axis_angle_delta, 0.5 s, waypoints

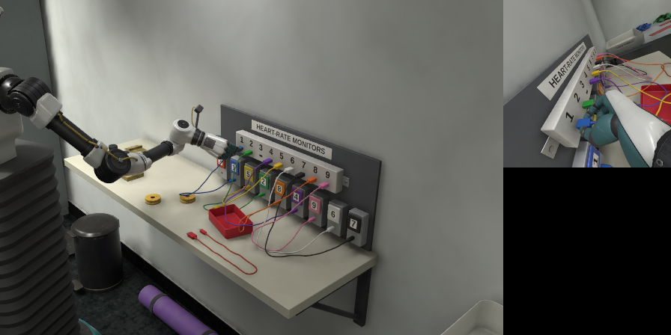R 495 -671 1062, 77 -46 -44, -52 -85 -3, 3, tips 13 35 124, 15 62 125, 6 45 63, -10 42 56, -22 42 51. Base. Camera -1257 -1430 1829, 85 34 -41, 37 -93 1

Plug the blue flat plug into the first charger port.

position: 0.5 -0.3 0.0; rotation: -0.33 0.18 0.93 0.8; gripper: 0.0; thumb: 0.6 3.1 -1.4; index: 0.6 -3.2 -1.5; middle: 0.0 0.0 0.0; ring: 0.0 0.0 0.0; little: 0.0 0.0 0.0
base: 0.0 0.0 0.0
